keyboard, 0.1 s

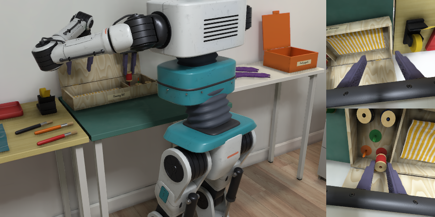R -189 482 1770, -13 97 22, -86 0 -52, 31. L -382 399 1516, -26 87 43, -86 0 -51, 78. Base. Camera 580, -1 36 93, 100 2 0

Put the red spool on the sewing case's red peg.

R> f5 x10
